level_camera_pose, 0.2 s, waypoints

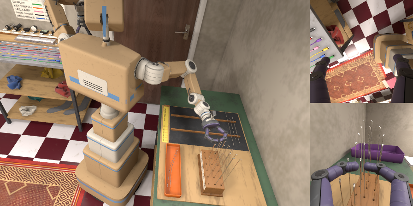R 387 805 626, 22 0 -98, -98 3 -22, 8, tips 0 -13 130, 0 12 130. L -466 786 1531, 0 100 0, 89 0 -47, 126, tips 0 75 146, 0 -74 147. Base. Camera 1030, 6 68 73, 100 -9 0
R597701407522500402402503478008t500500500i500500500 L384697633500600500589500453126t500500500i500500500 B500500500

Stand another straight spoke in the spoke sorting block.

R596699412521502402402503479009i500501500
